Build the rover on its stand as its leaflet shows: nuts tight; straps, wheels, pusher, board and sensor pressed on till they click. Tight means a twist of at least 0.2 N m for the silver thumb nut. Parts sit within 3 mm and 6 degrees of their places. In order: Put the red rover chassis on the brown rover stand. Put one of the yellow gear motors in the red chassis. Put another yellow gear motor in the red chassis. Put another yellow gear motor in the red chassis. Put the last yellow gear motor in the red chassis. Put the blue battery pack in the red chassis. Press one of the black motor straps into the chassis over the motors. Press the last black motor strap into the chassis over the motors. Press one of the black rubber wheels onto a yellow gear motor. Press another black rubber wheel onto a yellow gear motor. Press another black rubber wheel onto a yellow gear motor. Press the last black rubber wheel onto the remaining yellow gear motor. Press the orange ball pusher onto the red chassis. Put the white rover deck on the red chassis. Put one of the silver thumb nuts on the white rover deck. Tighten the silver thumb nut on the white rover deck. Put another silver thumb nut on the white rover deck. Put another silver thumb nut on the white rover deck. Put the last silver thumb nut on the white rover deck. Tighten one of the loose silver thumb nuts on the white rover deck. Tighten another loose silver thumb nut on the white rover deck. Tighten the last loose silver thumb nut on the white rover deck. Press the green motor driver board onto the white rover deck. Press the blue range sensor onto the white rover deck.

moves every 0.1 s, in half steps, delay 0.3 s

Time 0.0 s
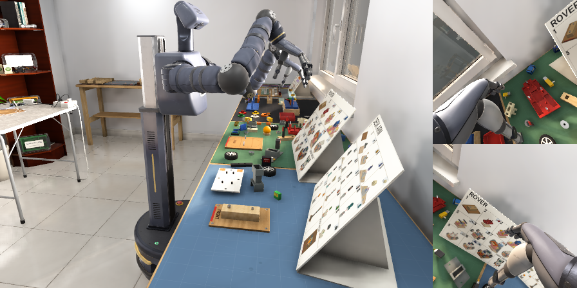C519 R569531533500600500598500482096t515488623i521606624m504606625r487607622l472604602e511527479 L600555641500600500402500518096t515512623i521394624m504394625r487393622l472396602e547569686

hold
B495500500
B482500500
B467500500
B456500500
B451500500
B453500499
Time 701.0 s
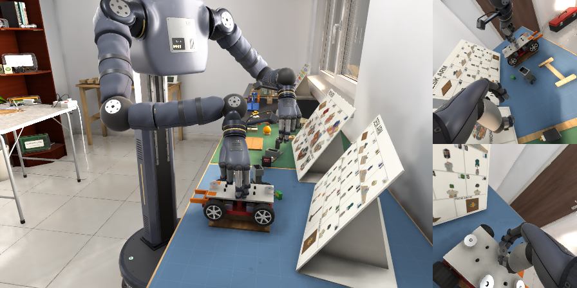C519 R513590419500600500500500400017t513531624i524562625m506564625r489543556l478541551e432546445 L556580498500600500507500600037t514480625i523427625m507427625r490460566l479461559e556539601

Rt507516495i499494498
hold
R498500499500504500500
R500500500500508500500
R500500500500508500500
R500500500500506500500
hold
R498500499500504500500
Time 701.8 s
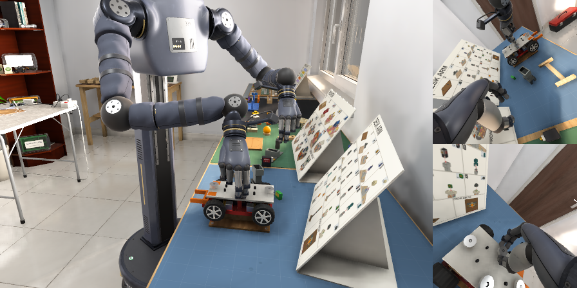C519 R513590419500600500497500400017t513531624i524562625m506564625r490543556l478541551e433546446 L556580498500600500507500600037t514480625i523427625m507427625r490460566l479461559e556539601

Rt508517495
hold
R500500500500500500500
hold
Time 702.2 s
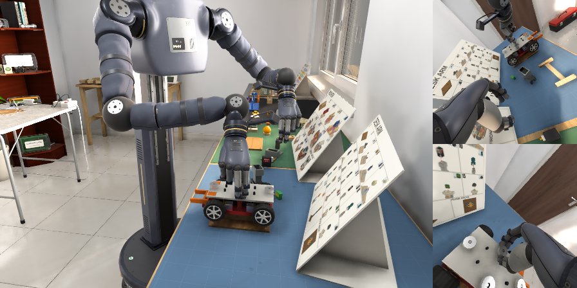C519 R513590419500600500495500400017t513531624i524562625m506564625r490543556l478541551e434546446 L556580498500600500507500600037t514480625i523427625m507427625r490460566l479461559e556539601

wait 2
R498500499500504500500
R498500499500508500500
R500500500500508500500t509517494
R500500500500508500500
hold
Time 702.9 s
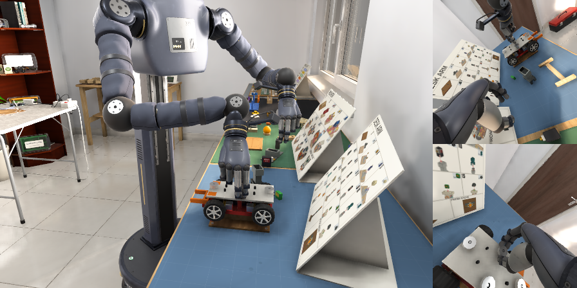C519 R513590419500600500493500400017t513531624i524562625m506564625r490543556l478541551e434547446 L556580498500600500507500600037t514480625i523427625m507427625r490460566l479461559e556539601

Rt503517495i498493498m499488496
R497498501t501520493i498492497m499487495
hold
Rt500519494
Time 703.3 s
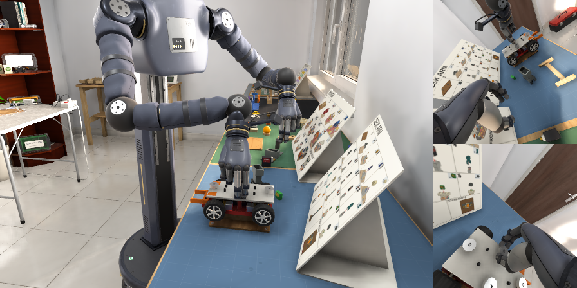C519 R514590419500600500489500401015t520532624i524561625m506564625r490543556l478541551e435547447 L556580498500600500507500600037t514480625i523427625m507427625r490460566l479461559e556539601

Rt500518494i499494498m500488495
hold
Rt500517494m500489495
Rt499516494i499495498
Rt499515495i499495499m499489496
Rt498515495
Rt499512496i499496499m500492497
Rt500504499i500499499m500497499
Rt500499500i500501500m500501500
Rt500498500i500502500m500502500
Rt500497500i500503500m500503500
Rt500496500i500504500m500504500
Rt498491500i500509500m500506500r500498503l500499501
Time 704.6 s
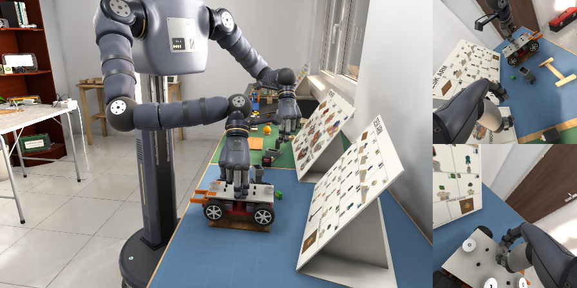C519 R514590419500600500489500401018t518531624i524562625m506565626r490543556l478541551e435547447 L556580498500600500507500600037t514480625i523427625m507427625r490460566l479461559e556539601

Rt498493500i500509500r500499503l501498505
Rt497495500i500505500r500498506l500499504
Rr500499504l500499503
Rr500500502l500500502
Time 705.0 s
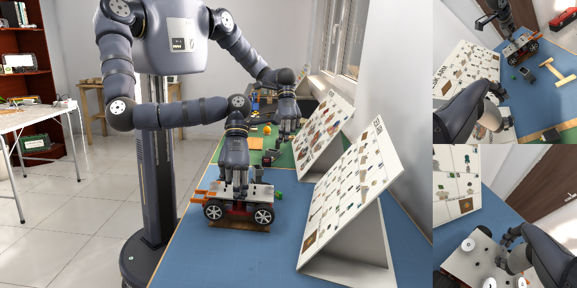C519 R513590419500600500489500401034t517523624i524571625m506572626r490542558l478540553e435547447 L556580498500600500507500600037t514480625i523427625m507427625r490460566l479461559e556539601

Rr500500502
R500498500r500500502l501500502
R500486500r500500502e501494491
R500476500r500500502l500500502e500490488
R500474500l500500502
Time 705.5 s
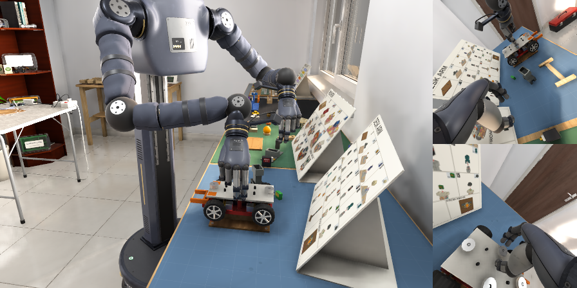C519 R513590419500600500489500401037t515521624i524572625m506572626r490541563l478540557e435547447 L556580498500600500507500600037t514480625i523427625m507427625r490460566l479461559e556539601

R500476500
R498484499r500499501
hold
R500500500
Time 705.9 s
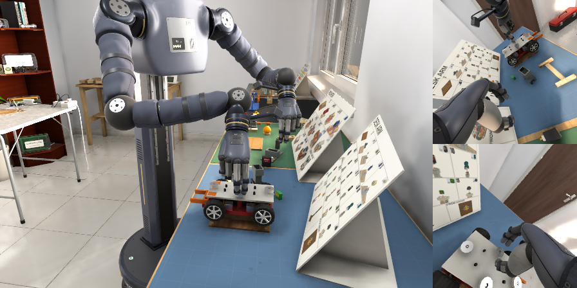C519 R513585420500600500489500401037t515521624i524572625m506572626r490541565l478539559e435545445 L556580498500600500507500600037t514480625i523427625m507427625r490460566l479461559e556539601

hold
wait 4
R480500514500494500500i500501500m500501499
R460500527500488500500
R444500538500484500500m500501500
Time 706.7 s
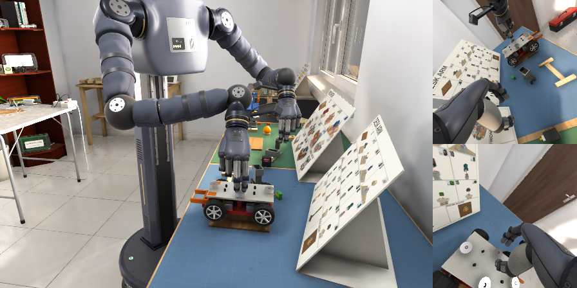C519 R513584419500600500489500401037t515521624i524572625m506572626r490540566l478539560e436545445 L556580498500600500507500600037t514480625i523427625m507427625r490460566l479461559e556539601

R438498544500482500500
R445498539500482500500e436500494
R458500530502486501500e450494493
R478500517502492501500
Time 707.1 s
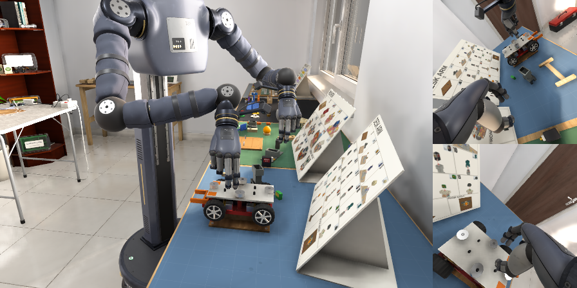C519 R504584426500600500498500400038t515521624i524573625m506574625r490540566l478539560e422547445 L556580498500600500507500600037t514480625i523427625m507427625r490460566l479461559e556539601

R494500506
hold
hold
hold
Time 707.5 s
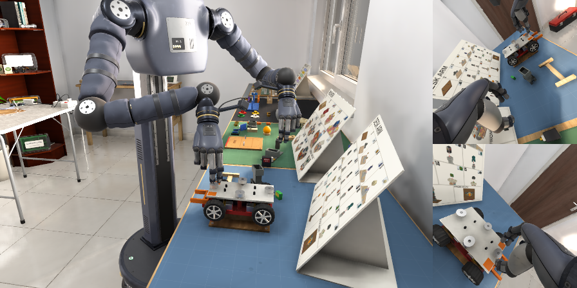C519 R497584431500600500507500400038t515521624i524573625m506574625r490540566l478539560e416546444 L556580498500600500507500600037t514480625i523427625m507427625r490460566l479461559e556539601

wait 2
R498512499
R498524499
R500530500
R500526500
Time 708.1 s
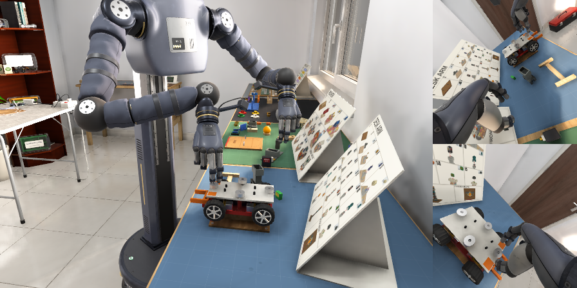C519 R497584431500600500507500400038t515521624i524573625m506574625r490540566l478539560e416546444 L556580498500600500507500600037t514480625i523427625m507427625r490460566l479461559e556539601

R500516500
hold
R499500502500498500500
hold
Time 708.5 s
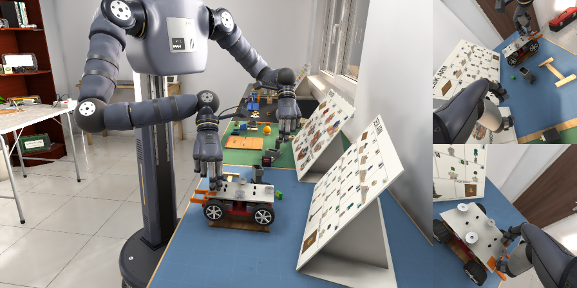C519 R497590431500600500507500400038t515521624i524573625m506574625r490540566l478539560e415547446 L556580498500600500507500600037t514480625i523427625m507427625r490460566l479461559e556539601

R498500499
hold
hold
hold
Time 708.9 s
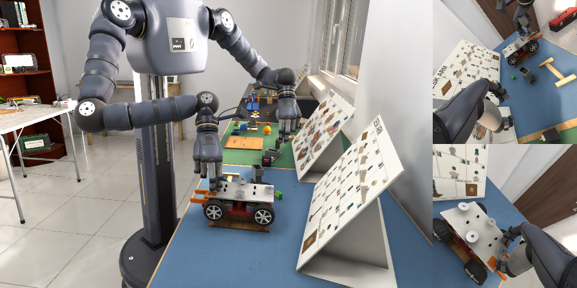C519 R497590431500600500508500400038t515521624i524573625m506574625r490540566l478539560e414547446 L556580498500600500507500600037t514480625i523427625m507427625r490460566l479461559e556539601

Rt500508500i500493500m500492500
R502500501500502500500t500512500i500489500m500488500
Ri500489500m500489500
R500500500500502500500t500504499i499499500m500498499
Rt501512496i499497499m500494497r500500498l501500498
R500500500500504500500t502523491i498492497m499490495r500500497
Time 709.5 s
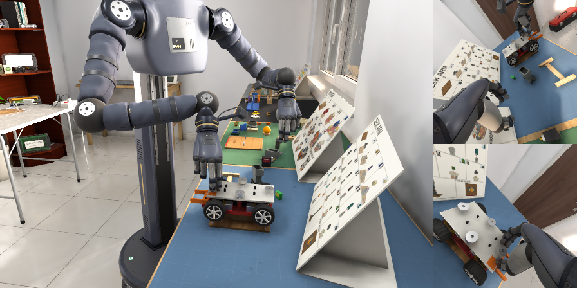C519 R497590431500600500507500400025t515527624i524567625m506567625r490540566l478539560e415548446 L556580498500600500507500600037t514480625i523427625m507427625r490460566l479461559e556539601

R500498500498510499500t502519493i499492497m499491496l501500497
R500498500498516499500m499490496r500500497
R500498500500520500500t502518494i499490497m500488496r500500497l501500498
R500498500500522500500t503521492i499489497m500487495l501500498
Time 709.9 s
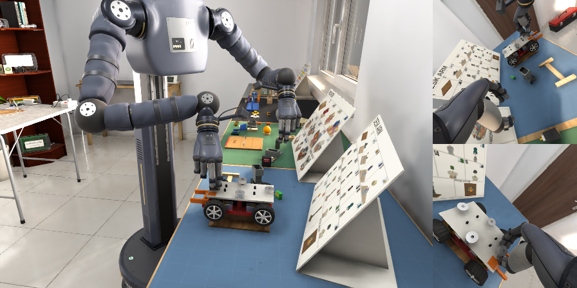C519 R497590431500600500506500400017t515532623i523564625m506565625r490540564l479539558e415548446 L556580498500600500507500600037t514480625i523427625m507427625r490460566l479461559e556539601

R497498501500520500500t504524491i498488497m500485494r500500497l500500498
R497498501500518500500t505527489i498488496l500500498
R497498501500518500500t505525490i498489496r500501497l500500498
R497498501500516500500t506523491i498490496m499486494l500501498
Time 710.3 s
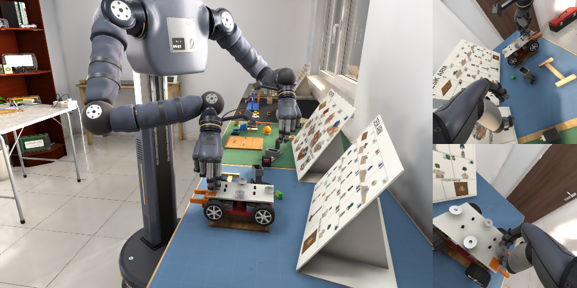C519 R497590431500600500492500400016t514532623i524562624m506565625r490540561l479539555e418550448 L556580498500600500507500600037t514480625i523427625m507427625r490460566l479461559e556539601

R497500501500514500500t506522492i498492497m499487495r500501498l500501498e513502501
R497498501500514500500t507521493m499488495r500501498
R497498501502514501500t507519493r500501499l500501499
R497500501502514501500t508519494i498493498m499488495r500501499
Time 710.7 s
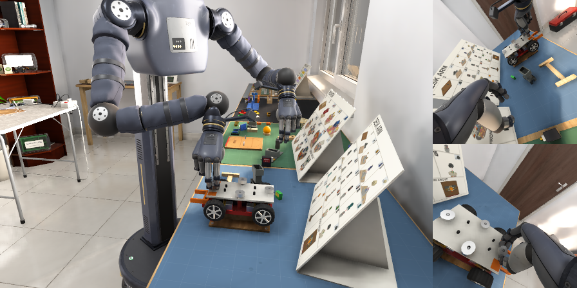C519 R497590431500600500478500402016t512532623i524562624m507564625r490541558l479540552e422551450 L556580498500600500507500600037t514480625i523427625m507427625r490460566l479461559e556539601

R497498501499514502500t508518494m499489495r499502499
R499498502498514499500
R508496502499512497500m500489496e518532558
R502498501500510500500t509517495e523554603
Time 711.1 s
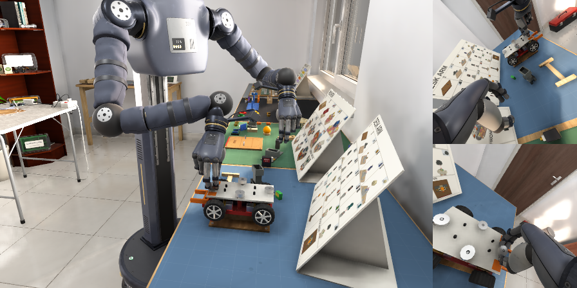C519 R497590431500600500470501405016t512532623i524562624m506565625r490541556l478541551e424552451 L556580498500600500507500600037t514480625i523427625m507427625r490460566l479461559e556539601

R492500502501508503500t507518494i498494498m500488495e515538579
Rt504517494
hold
hold
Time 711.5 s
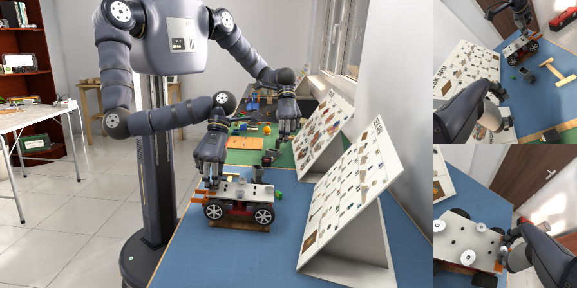C519 R497590431501600500462501408016t516533624i524561625m506565626r490543556l478541551e428558463 L556580498500600500507500600037t514480625i523427625m507427625r490460566l479461559e556539601

hold
Rt502517494i498492497
hold
hold
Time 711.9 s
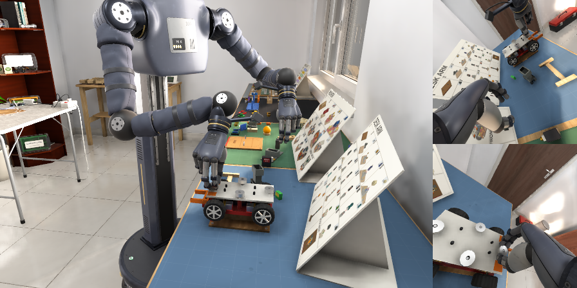C519 R497590431500600500461500408016t518533624i524562625m506565625r490543556l478541551e429560467 L556580498500600500507500600037t514480625i523427625m507427625r490460566l479461559e556539601

hold
Rt501509498i499496499m500493498
Rt500501500i500499500m500499500
Rt500499500i500502500m500502500
Rt500498500i500503500m500503500
